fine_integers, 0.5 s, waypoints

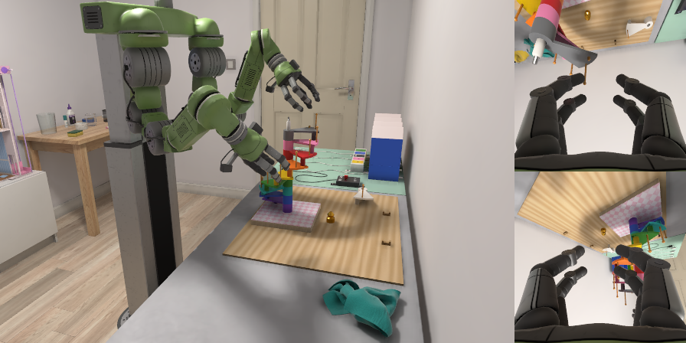R 498 -283 1013, 41 58 -71, -82 57 0, 44, tips 18 -30 147, 18 30 146, -18 29 146, -18 -30 147. L 525 6 1147, 67 -17 -73, 24 97 0, 45, tips 18 30 146, 18 -31 146, -18 -30 147, -18 29 147. Base. Camera 762 -1156 1310, -32 89 -31, 94 33 -1
49771,-28299,101269,-11125,21318,4555,4423,1840,-2986,14657,1842,3037,14640,-1842,2934,14621,-1842,-2990,14655,52488,597,114716,2899,23704,-1186,4474,1842,3020,14627,1842,-3054,14630,-1842,-3007,14667,-1842,2944,14657,0,0,0

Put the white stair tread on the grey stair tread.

49745,-28306,101272,-11123,21317,4562,4403,1840,-3007,14656,1842,3082,14668,-1842,2945,14615,-1842,-2959,14648,62501,9421,101850,9064,22837,-3439,4442,1841,3060,14626,1842,-3086,14624,-1842,-2945,14637,-1842,2932,14627,-5,-14,3
